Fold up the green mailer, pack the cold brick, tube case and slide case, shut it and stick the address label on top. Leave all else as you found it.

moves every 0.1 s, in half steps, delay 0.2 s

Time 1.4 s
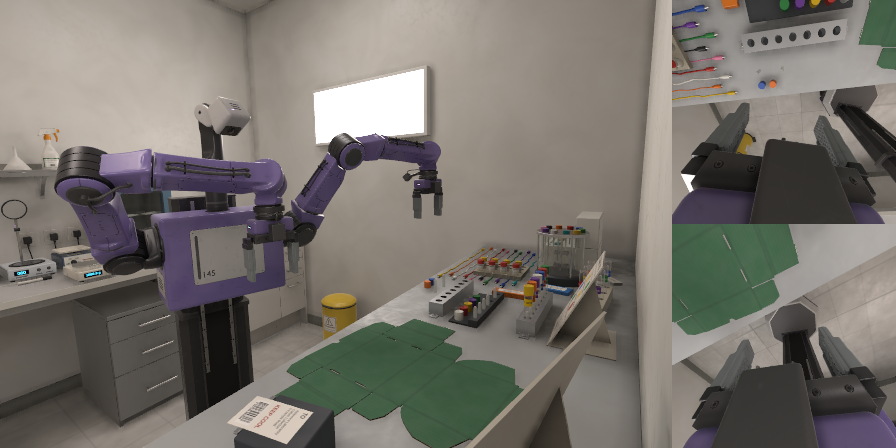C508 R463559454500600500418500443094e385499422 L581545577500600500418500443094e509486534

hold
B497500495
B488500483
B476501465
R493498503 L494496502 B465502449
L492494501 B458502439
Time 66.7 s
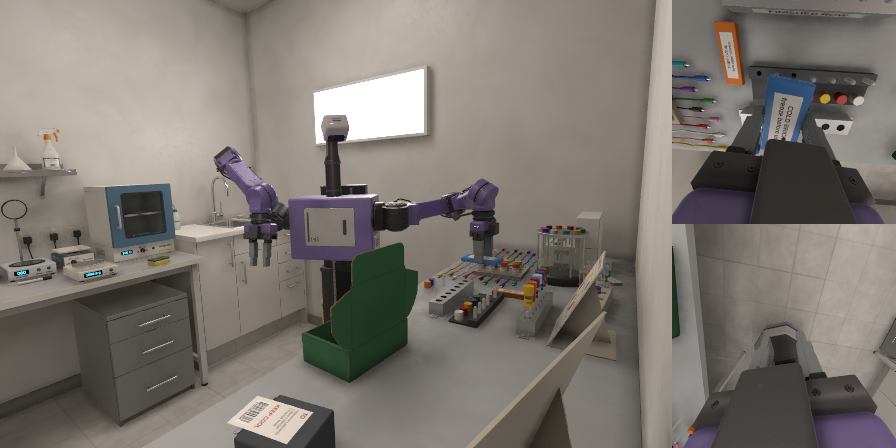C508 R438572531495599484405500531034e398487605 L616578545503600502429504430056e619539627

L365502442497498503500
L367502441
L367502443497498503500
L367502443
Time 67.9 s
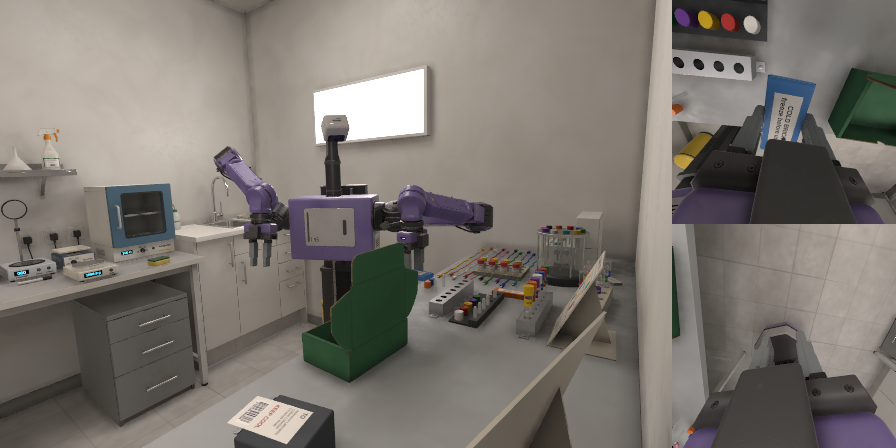C508 R438572531495599484405500531034e398487605 L553580516501600502431502428056e621544564

L385518418e409492397
L401528405496498502500e407500413
L416538394496498502500e411512427
L428546385e413526439
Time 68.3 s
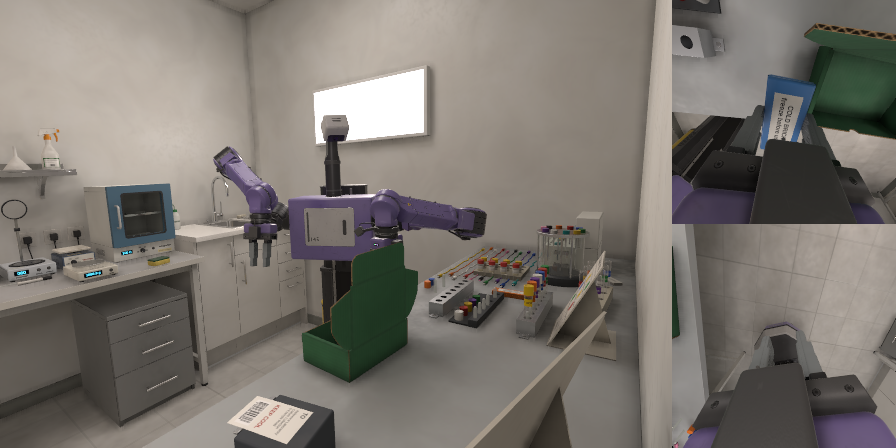C508 R438572531495599484405500531034e398487605 L533582504501600502432502427056e607546543

L439548387496498502500e412532446
L459536418
L478520453
hold
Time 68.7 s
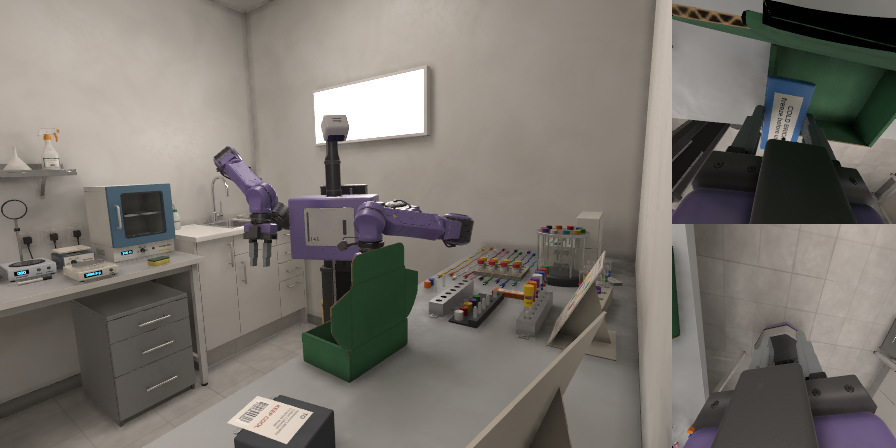C508 R438572531495599484405500531034e398487605 L521589486500600501432501426056e592549531

hold
hold
hold
L503536488497500497500
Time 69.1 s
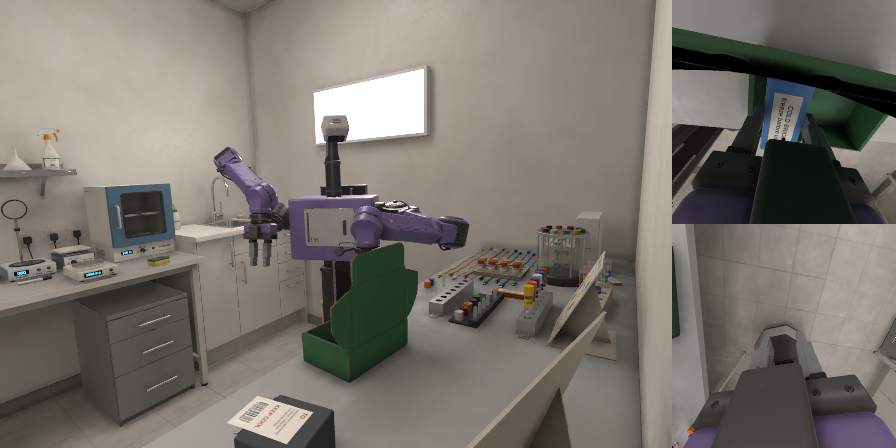C508 R438572531495599484405500531034e398488605 L520590482500600500433500426056e588550529

L507570480496502495500
L507598482496502495500e495548504
L506602489497502497500e496550506
L502590495e499546509
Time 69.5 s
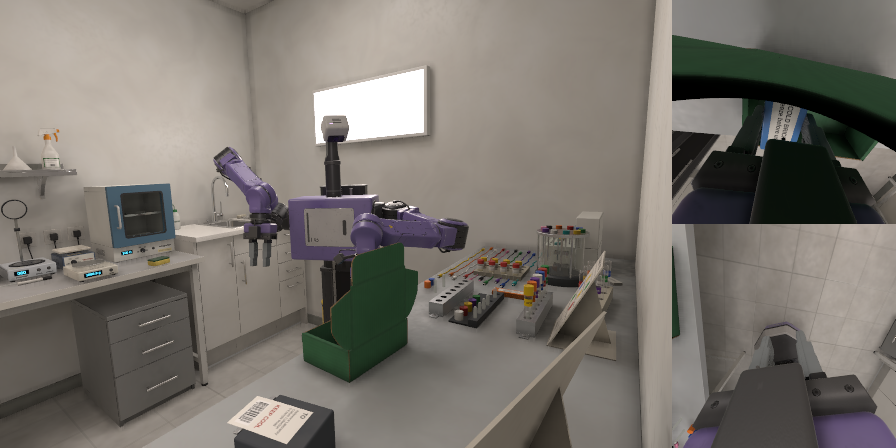C508 R438572531495599484405500531034e398488605 L520597480502600499432500426056e587552529

L502572499e499534507
L500550500
L501532502
L498518501
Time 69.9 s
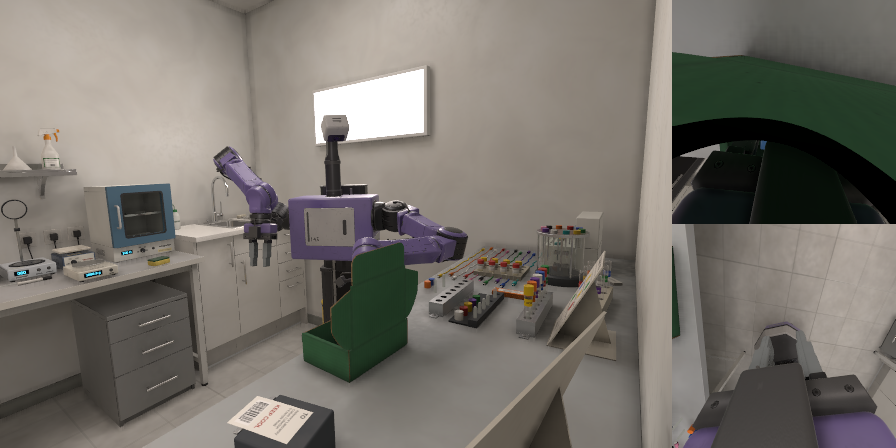C508 R438572531495599484405500531034e398487605 L521611479502600498432500427056e587560530

L500512500500500500510
L500508500499500498507
hold
hold
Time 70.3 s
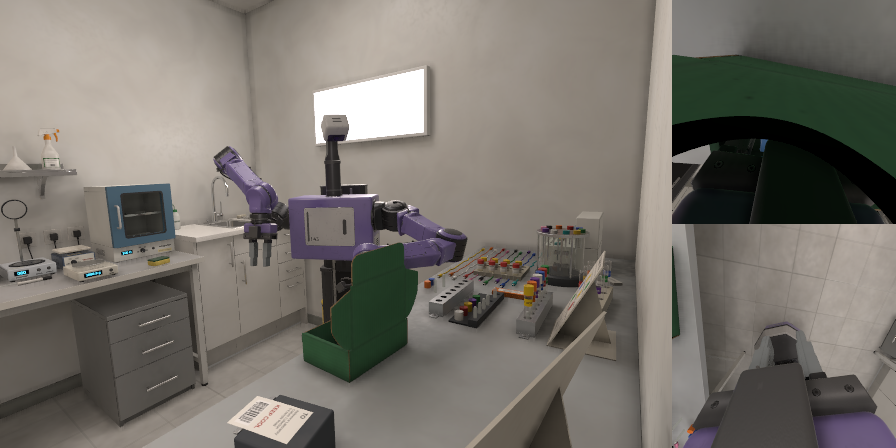C508 R438572531495599484405500531034e398487605 L521614479502600498432500427066e587561530

hold
hold
hold
hold
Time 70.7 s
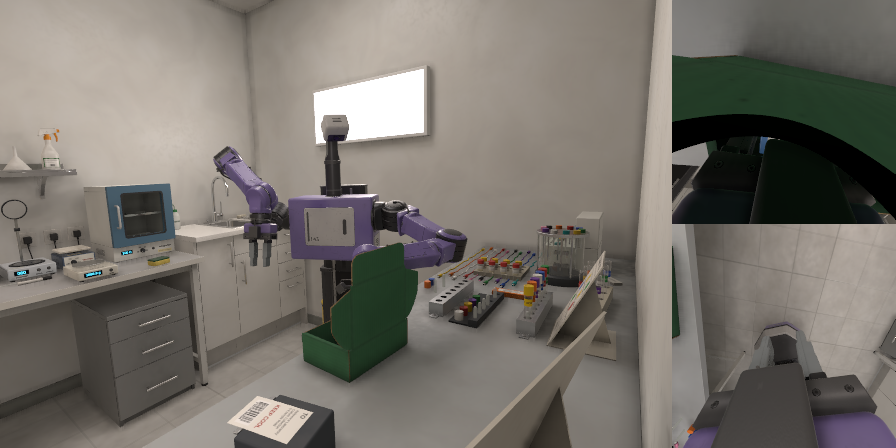C508 R438572531495599484405500531034e398487605 L521615479503600498432500427063e587561530

R500496500 L500498500
R500488500e501490502 L500488500e501492502
R500474500e501476502 L500474500e501478502
R500460500e500460500 L500458500e501460502
R501446502e501448502 L501444502e502448499
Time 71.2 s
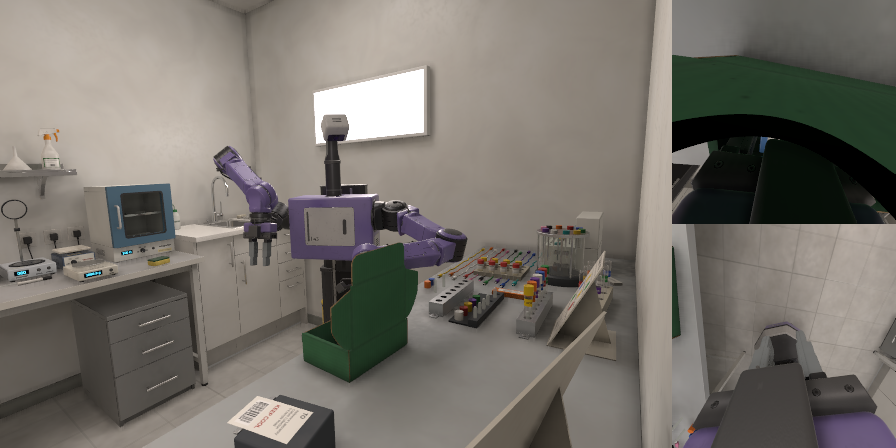C508 R438571531495599484405500531034e398487605 L521614479503600498432500427063e587561530

R501436502e502444504 L501436502e502440499
R501436502e502444504 L500438500e502442499
R500442500e501446502 L500442500e500444500
R500446500e500446500 L500446500e500446500
